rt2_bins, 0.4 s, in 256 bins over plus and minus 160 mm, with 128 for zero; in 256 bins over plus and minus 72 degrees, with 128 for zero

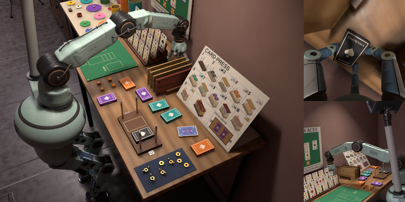R 654 52 19, 0 -5 -100, -29 96 -5, 62, tips 0 -50 146, 27 20 145, -28 19 145. Base. Camera -105 -1112 1079, 32 63 -71, 89 -45 0

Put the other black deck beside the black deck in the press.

0 128 128 178 128 128 109 170 128 128 128 129 127 128 128 128 128 128 128 128
